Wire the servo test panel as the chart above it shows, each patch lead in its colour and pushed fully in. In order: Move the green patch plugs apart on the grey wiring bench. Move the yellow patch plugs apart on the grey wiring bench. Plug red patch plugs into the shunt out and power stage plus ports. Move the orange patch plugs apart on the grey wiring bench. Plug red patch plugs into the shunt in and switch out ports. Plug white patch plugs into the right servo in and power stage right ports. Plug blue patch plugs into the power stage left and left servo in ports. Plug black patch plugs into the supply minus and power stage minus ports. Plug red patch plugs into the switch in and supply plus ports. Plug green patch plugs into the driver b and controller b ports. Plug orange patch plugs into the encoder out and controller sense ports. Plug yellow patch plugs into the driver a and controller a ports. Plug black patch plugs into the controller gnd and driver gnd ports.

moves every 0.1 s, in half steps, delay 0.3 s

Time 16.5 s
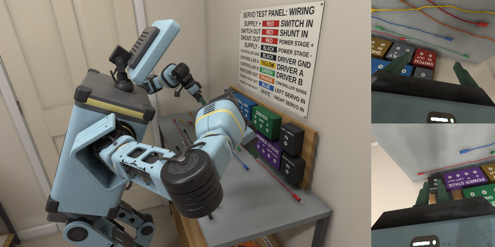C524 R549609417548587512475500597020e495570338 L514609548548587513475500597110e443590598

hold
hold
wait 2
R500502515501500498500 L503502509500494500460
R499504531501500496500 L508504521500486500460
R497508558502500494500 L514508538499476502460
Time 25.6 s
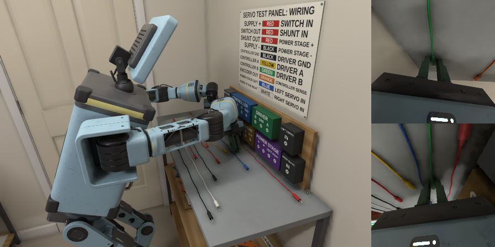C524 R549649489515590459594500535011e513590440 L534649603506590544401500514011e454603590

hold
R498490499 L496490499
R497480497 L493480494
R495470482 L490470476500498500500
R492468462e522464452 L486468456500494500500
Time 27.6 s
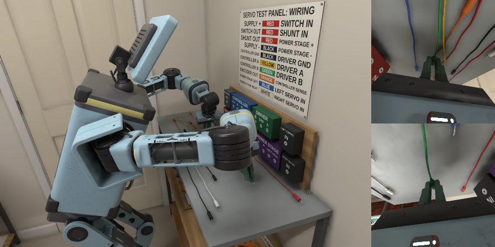C524 R548641422516590459594499535011e519574374 L515641531492590543402501481011e475576571

R502506402 L474504396499486502500
R501516421 L479516417499488502500
R500522444 L485522439498492499500
R500526471 L491528466498496499500
R502528488500498500500 L498528485
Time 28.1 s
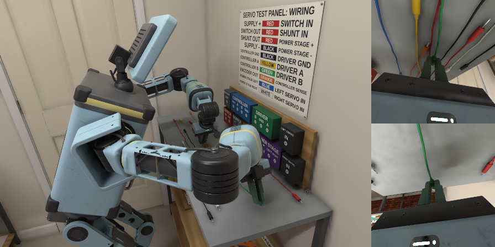C524 R548642394515590460594500535011e507575350 L508642502486590542405500468011e486572550

R501522498 L501522496
R500512500 L500514500
hold
R500502500500500500510 L499502502500500500510
R500500500500500500509 L500500500500500500509
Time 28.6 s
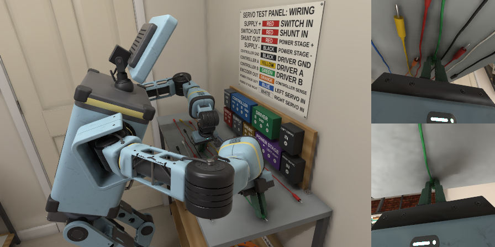C524 R548649388515590459594500535011e504579345 L506648495485590541406500465011e489577543

hold
hold
hold
hold
R500490500 L500490500
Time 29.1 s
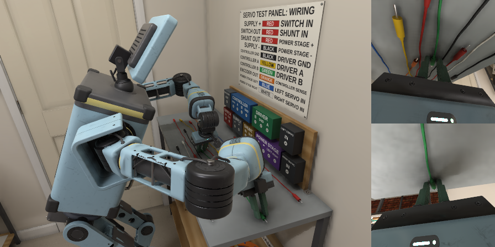C524 R548649388515590459594500535020e504579345 L506648495485590541406500465020e489578543

R499478502 L499478502
R497466510 L498464508
R496458520 L494458519
R495462544500498500500 L490462541500498500500
R493472567498496499500e534476546 L484472562e473458555
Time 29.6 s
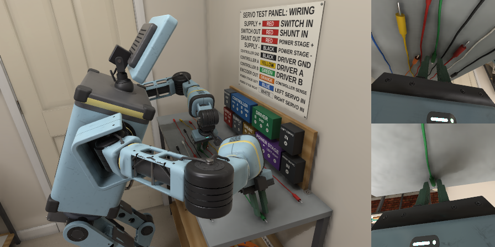C524 R548646389515590459594500535020e503578345 L506645496485590541406500465020e489576543

R488484588498494499500 L479486579500498500500e467454563
R487490600500494500500 L477492591500496500500e457468575
R485496606500494500500 L476496595e453486580
R486500604499494502500 L475500597e449498581
R487494607502494501500 L477494598500498500500e441494580
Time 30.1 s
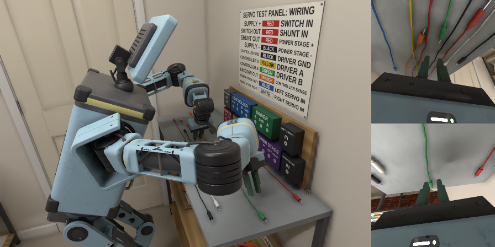C524 R546638405517590460592499539020e509573354 L502638510485590541407500464020e483567555

R485498606502494501500 L473498596500496500500e438498574
R486498604500494500500 L474496595
R486498604500494500500 L476498595502498501500
R486500604500494500500 L476500595502496501500
R488496605500492500500 L476498595
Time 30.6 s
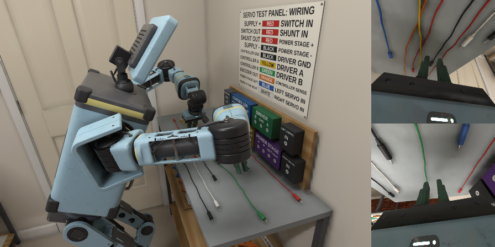C524 R541637437519590461590500544020e521571383 L495637539484590540408500461020e465565580

R486498604500492500500e497490601 L476498595500498500500e423506550
R486498604500494500500e488480605 L475500597e420508545
R486498604500494500500e482490603 L473500596502498501500e422514539
R487500607502494501500e479504598 L474500595502496501500e423518535
R488500597502494499500 L478498587e429514527
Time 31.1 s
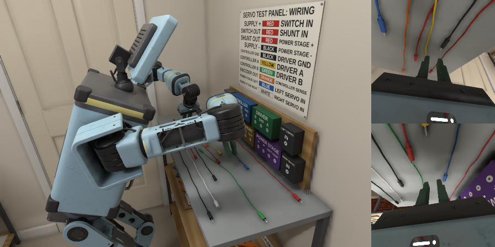C524 R538637465521590461587500549020e522570411 L488637564482590539409500459020e444568595

R489500586501494498500 L481498578e437522523
R492500562 L485498556
R494500540502496501500 L489500536502498501500
R499500516502498501500 L495500517
R501500504
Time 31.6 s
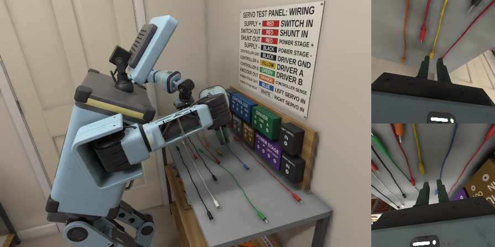C524 R535636488523590462585500553020e517572431 L482636585481590539410500457020e429572601

hold
hold
hold
R497502495500504500500 L499506502
R491506489500510500500 L499514504
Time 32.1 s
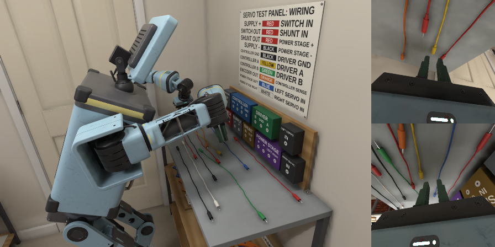C524 R534636491524590463584500554020e514573436 L481636588481590540410500457020e425574602

R482512482500518500500 L495526509
R478516477500524500500 L494536513498498499500
R478526477500524500500 L495538511
R482536482500520500500 L496534507501498498500
R489542488500512500500 L497528503
R495538494 L498522501
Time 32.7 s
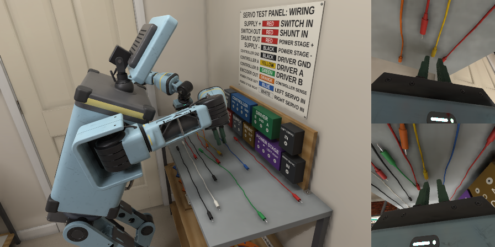C524 R531639488519590461590500544020e516574434 L481641590481590539410500456020e424576603

R498528499 L500514500
R500518500 L502508501
L500504500
hold
R500502500499502502481 L500502500500500500481
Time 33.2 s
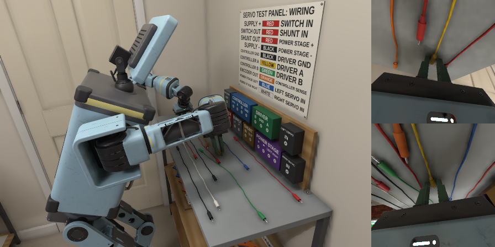C524 R528648485516590459594500535020e517579433 L480648591481590539410500455020e424578603

hold
R500502500500500500500
hold
hold
hold
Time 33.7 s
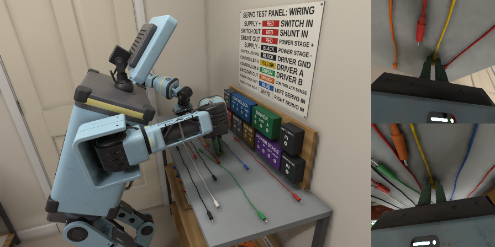C524 R528649485515590459594500534010e517580433 L480649591481590539410500456011e424578603

R498492499 L498492499
R492482500 L494480500
R477470501 L483470501500502500500
R460466503 L470468504500504500500
R438472505500502500500e490462514 L455474510500506500500
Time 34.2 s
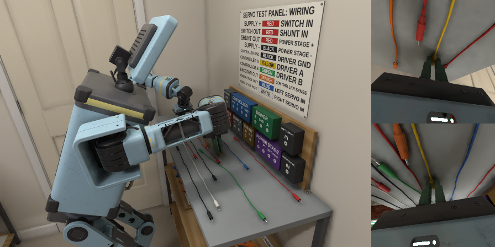C524 R528648485515590459594500534010e517579433 L480648591481590539410500456011e424578603

R419484505e485462521 L443484516499508502500
R406492508498504499500 L436492519499510502500
R402498506 L434498520502512501500
R406500507499504502500 L434502520502510501500
R412504507 L438504519500510500500
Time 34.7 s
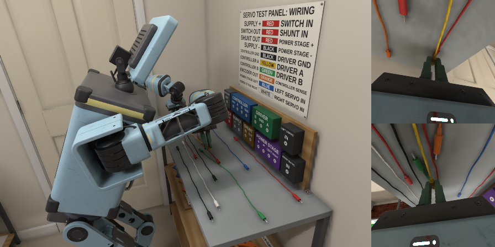C524 R513641486515590459594499533010e515572434 L469641593483590540408500461011e411580605

R427514506 L449514516500508500500
R447522503500502500500 L463524512502506501500
R470528502 L479528506
R489530501 L493528504
R498522501 L498522501
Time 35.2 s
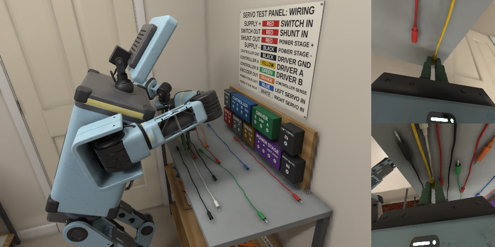C524 R489644488514590458595500531010e511573443 L452644598487590542405500469011e387590602

R500512500 L500512500
hold
R501502498500500500510 L500500500500500500510
L500500500500500500509
hold
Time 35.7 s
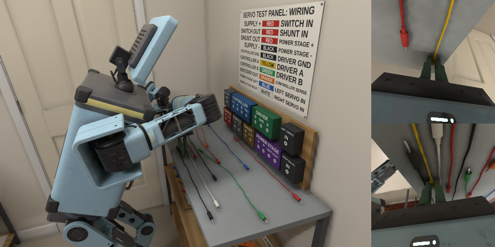C524 R487649488514590458595500530010e510576444 L451648598487590542405500470011e386591602

hold
hold
hold
hold
hold
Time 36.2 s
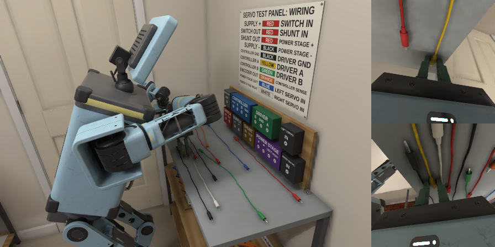C524 R487649488514590458595500530020e510576444 L451648598487590542405500470020e386591602

hold
hold
R500490500 L500490500
R502478501 L501480498
R507466498 L508466494
